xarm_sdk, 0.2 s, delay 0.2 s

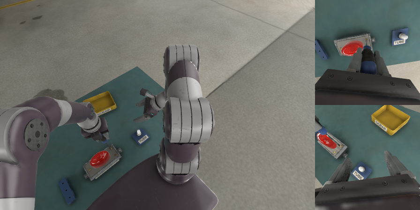R 385 -257 179, 51 52 -68, 72 -69 1, 85. L 377 -51 196, 2 -3 -100, -37 -93 2, 30. Base. Camera -4 -50 857, 43 -38 -82, -66 -75 0
right.set_servo_cartesian([384.6, -256.7, 178.7, 179.3, -47.0, 46.6])
right.set_gripper_position(771)
left.set_servo_cartesian([377.0, -50.5, 196.2, 178.8, -1.6, -21.4])
left.set_gripper_position(271)
base.move(0.0, 0.0, 0.0)

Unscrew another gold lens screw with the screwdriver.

left.set_servo_cartesian([376.8, -50.7, 189.4, 178.8, -1.6, -21.3])
left.set_gripper_position(189)
base.move(0.0, 0.1, 0.0)
